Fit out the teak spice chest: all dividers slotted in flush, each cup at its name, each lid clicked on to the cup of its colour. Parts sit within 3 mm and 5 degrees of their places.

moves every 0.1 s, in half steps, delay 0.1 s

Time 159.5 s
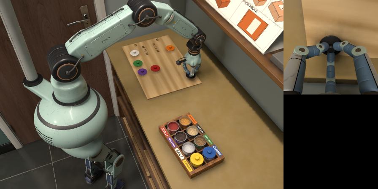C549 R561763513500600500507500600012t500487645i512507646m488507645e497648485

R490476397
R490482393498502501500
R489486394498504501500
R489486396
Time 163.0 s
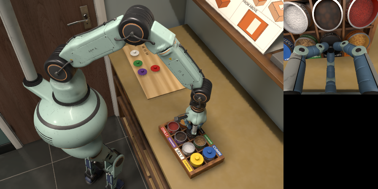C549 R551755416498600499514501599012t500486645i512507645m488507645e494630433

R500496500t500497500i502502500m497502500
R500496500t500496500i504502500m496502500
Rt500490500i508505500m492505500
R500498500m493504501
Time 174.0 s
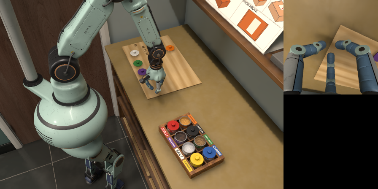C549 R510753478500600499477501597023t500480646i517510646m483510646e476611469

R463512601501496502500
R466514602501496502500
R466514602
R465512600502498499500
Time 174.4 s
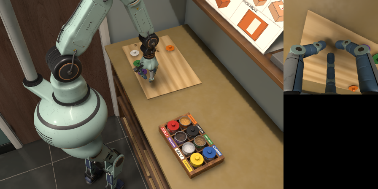C549 R503756501500600499474501597023t500480646i517510647m483510646e472614482

R464514598502496499500
R466516593503496501500
R476520569
R485524541502498499500
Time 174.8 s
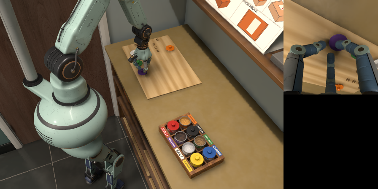C549 R495759522500600499472501596023t500480646i517510647m483510646e468618495

R495518519502498499500
R500506504
hold
hold
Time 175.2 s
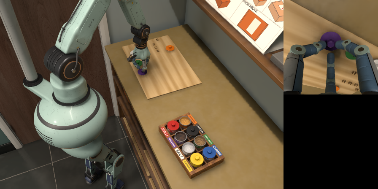C549 R494762525500600500471500596023t500480646i517510647m483510646e467621499

R500512500
R499524498t500505500i495497500m504498500
R499524498
R500520500t500505500i495497500m504498500
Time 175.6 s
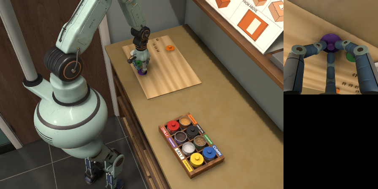C549 R494765525500600500471500596019t500483646i515509647m484509647e469623500

R500510500t500505500i495497499m504497500
Rt500504498i495497497m505497497
Rt500511494i486492491m514492491
Rt500517490i478487485m522487485
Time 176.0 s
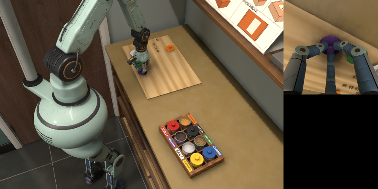C549 R494767525500600500471500596014t500485647i512507647m486508647e469624501

R500504500t500518489i477487484m523487484
Rt500517490i478487485
R501498497
R505482487
R510464474i478488485
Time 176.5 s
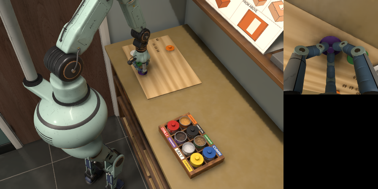C549 R494767525500600500471500596011t500487645i511506646m487508646e470624501

R521462443
R532470414
R538476398
R539482395
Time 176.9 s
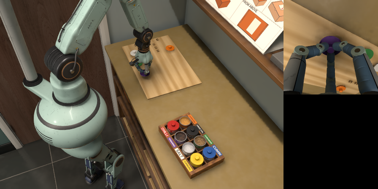C549 R498760513500600500471500596011t500487645i511506646m487508646e470618492

R538484396
R538484396
R538484398
R539484395498502501500
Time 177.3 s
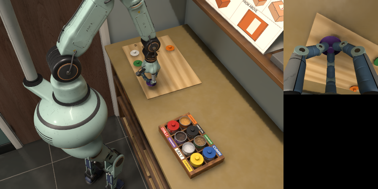C549 R507756490500600501471499596011t500487645i511506646m487508646e475614477

R538484396
R538484396
R538484398
R540484397
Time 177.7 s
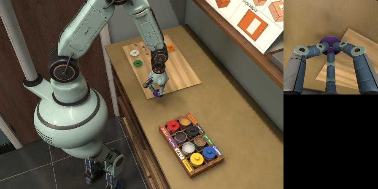C549 R515752467499600501472499596011t500487645i511506646m487508646e478612463

R538486396
R538486398
R538484398
R538484398i478489486m522486485
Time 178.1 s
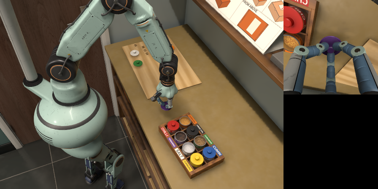C549 R524749444500600501472499596011t500487645i511506646m487508646e480612450

R538484396
R538486396
R535496404
R532506414499502498500
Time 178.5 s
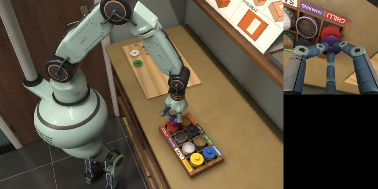C549 R532745422500600500472500596011t500487645i511507646m487508646e482614438

R521524447
R509536476
R504526494
hold
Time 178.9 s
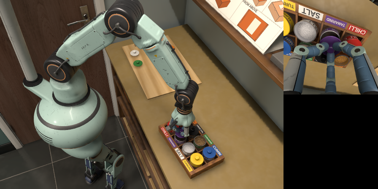C549 R537750409500600500473500596011t500487645i511507646m487508646e486620430

hold
hold
R497508499
R495516498501500497500
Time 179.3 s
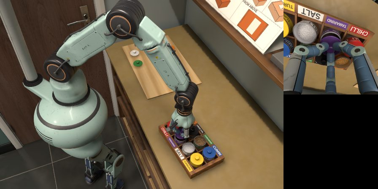C549 R537751409500600500473500596011t500487645i511507646m487508646e486621430

R497518499
R498516501
R500516500
R500514500
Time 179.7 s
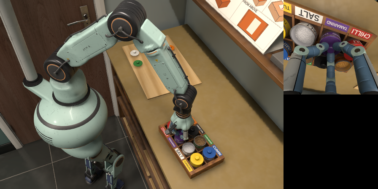C549 R537754409501600501473500596011t500487645i511507646m487508646e488623429

R500518500
R500522500
R500522500i478487485m523487485
hold
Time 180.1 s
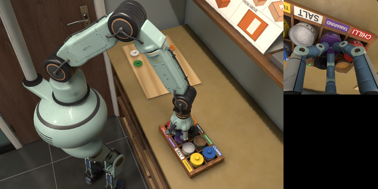C549 R537755409502600500473500596011t500487645i511507645m487508646e488623429

hold
R500512500
R500504500501500502500t500513494i483490490m517490490
R500502500t500504498i494496497m506496497
R500498500t500499500i501501500m499500500
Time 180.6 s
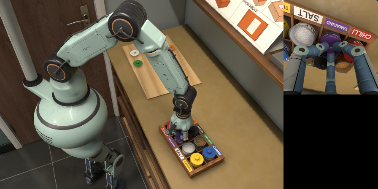C549 R537755409501600501473500596011t500487645i511506645m487508646e488623429

Rt500497500i502502500m498501500
R500498500t500496500i504502500m496502500
Rt500490500i510506500m492505500
hold
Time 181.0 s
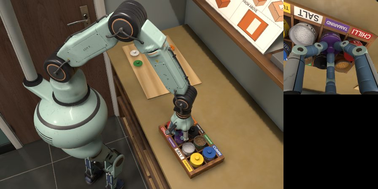C549 R537754409501600501473500596018t500483646i514508646m484509646e488623429

Rt500494501i506503501m496503501
hold
R500496500
R499480503
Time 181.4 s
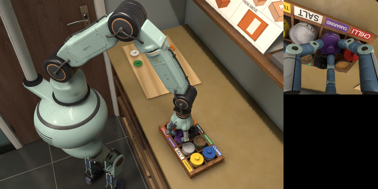C549 R537754409501600501473500596035t500474647i522513647m478513647e488623429

R494464511t500505500i495497500m505497500
R485466539500498500500
R476478569500496500500t500501499i498499499m502499499
R468494591t500505498i494496497m507496497
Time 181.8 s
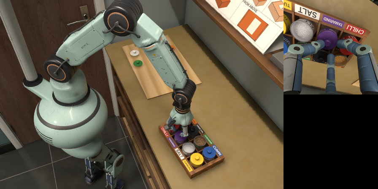C549 R535748413501600501472500596028t500478647i519511647m481511647e484618432

R464504598501496502500t500501500i499500500m501499500
R465508600501496502500t500503500i496498499m504497499
R464510598500496500500t500506498i492496497m507496497
R463510599t500500501i501501501m499501501
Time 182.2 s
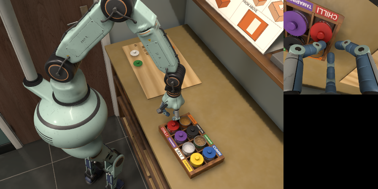C549 R528748433501600500469500595021t500480646i516509646m484509646e481613444

R463508601501498502500t500498501i504502502m496502502
R463510601501496502500
R465510600
R463510601502496499500
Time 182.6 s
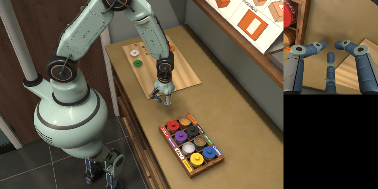C549 R519750455501600500467501594022t500481646i516509646m484509647e479611456

R463510601
R463510601501496502500
R463510601501496502500
R463510601
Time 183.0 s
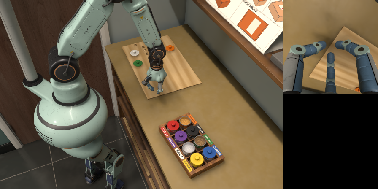C549 R511753478501600499465501594023t500480646i517510647m483510647e475611470

R463508601503496501500
R463508599
R464510598500496500500
R465510600500496500500
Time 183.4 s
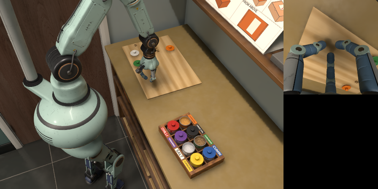C549 R503755500500600500462500593023t500480646i517510647m483510647e471613483

R465510600503496501500
R463510601503496501500
R463510599
R466508598501498502500
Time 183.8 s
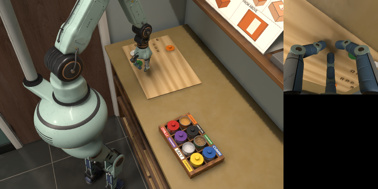C549 R495757522500600499460501591023t500480646i517510647m483510647e466617496

R468512591501496502500
R474518570
R483524542
R493516518
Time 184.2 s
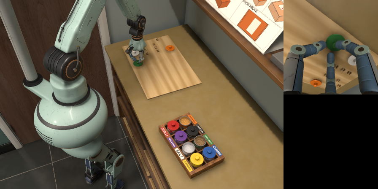C549 R488760541500600499458501591023t500480646i517510647m483510647e462623506

R500504504
hold
hold
hold
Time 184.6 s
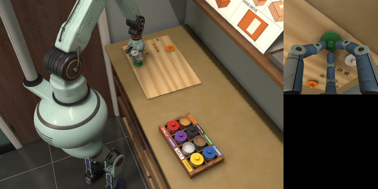C549 R487762544500600500458500591023t500480646i517510647m483510647e462625508

R499512498
R499524498t500505500i496498500m505498500
R500526500
R500520500t500505500i495497500m505497500
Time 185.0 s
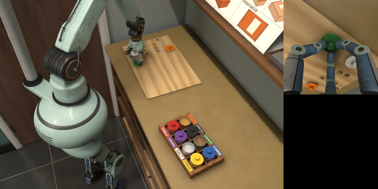C549 R487764543500600500458500591022t500481646i517510647m484509647e462626509

Rt500505500i495497500m505497500
R500504500t500504498i495497497m505497497
Rt500511494i486492491m514492491
Rt500517489i478487484m522487484
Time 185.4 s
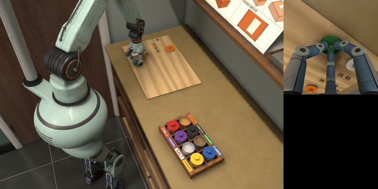C549 R487766544500600500458500591014t500485647i513508647m487508647e463628510

Rt500518489i477487484m523487484
hold
R501498497t500517491m522487485
R506482489i478487485
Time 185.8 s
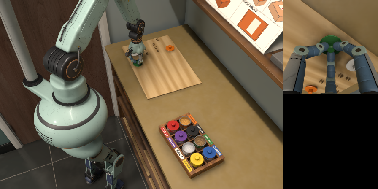C549 R487767543500600500458500591012t500486645i512507646m488507646e463628510

R513464475t500515493i481489488m519489488
R526464445t500512494i485491491m516491491
R541472419
R549480407
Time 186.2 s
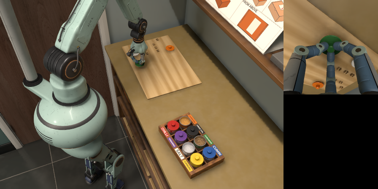C549 R491760535500600500458500591012t500486646i513507646m488507646e464623504

R549486402t500514493i482489489m518490489
R547488403499502498500t500513493i484490490m516491490
R549488402t500514493i482489489m518490489
R549488402498502501500t500516491i480488487m520488487
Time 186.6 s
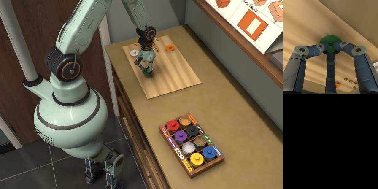C549 R502757513500600501458500591012t500486646i513507646m488507646e470618492

R548488405t500514493i482489489m518490489
R548488405t500516491i480488487m520488487
R547488403t500518490i478487485m522487485
R548488400499502498500
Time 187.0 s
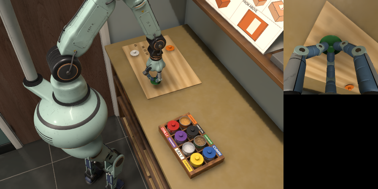C549 R513754492499600500459499591012t500486646i512507646m488507646e476615479

R549488402
R550488404
R548488405498502501500
R547488403
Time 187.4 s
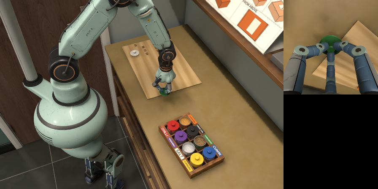C549 R524752470500600501460499592012t500486646i512507646m488507646e480614466

R549488402
R549488402497502499500t500515492i481488488m519489488
R550488404t500513493i483490490m516491490
R550488404t500515492i481489488m519489488
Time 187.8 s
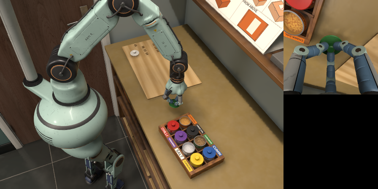C549 R535749449500600500461500592012t500486646i513507646m488507646e484616453

R547490403t500513493i483490490m516491490
R547490403500502500500i484490490m515491491
R547488403i483490490m516491490
R548488405i484490490m515491491
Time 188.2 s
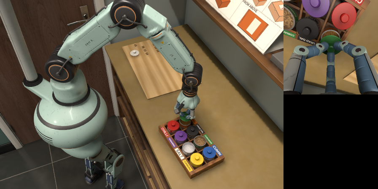C549 R545746427499600501462499592012t500486646i513507646m488507646e488620442

R548490405
R545498408499502498500i483490490m516491490
R540510421
R526526449t500515492i481488488m518489489
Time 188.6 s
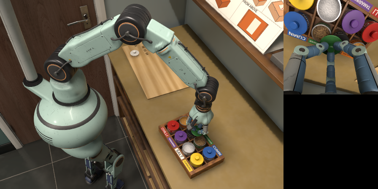C549 R556745407500600501463499593012t500486646i513507646m488507646e492627430

R512536477t500514493i483489489m517490490
R502526495t500513493i484490490m515491491
hold
hold
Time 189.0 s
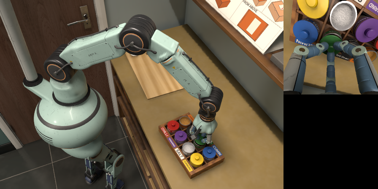C549 R558751402500600500463499593012t500486646i513507646m488507646e495634426

hold
R500506500502502499500
R502512499504502500500
R502514499
